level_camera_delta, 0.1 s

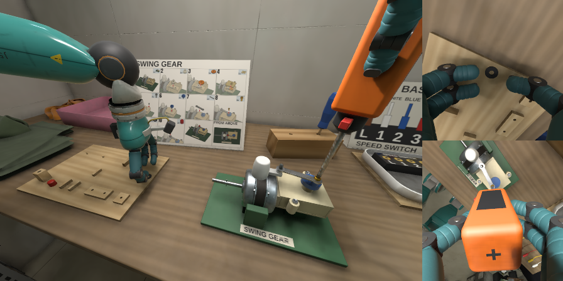R 171 3 161, -1 100 1, 78 0 62, 35, tips 0 -26 145, 12 26 146, -12 27 146. L -161 255 263, -1 100 0, 16 0 -99, 28, tips 0 23 130, 12 -22 131, -12 -22 131. Base. Head 5 32. Camera 287, 0 53 85, 100 0 0

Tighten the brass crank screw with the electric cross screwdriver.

R500504499500500500485t500529488i500475491m500475491 L500500500500500500499t500500500i500500500m500500500 E500500
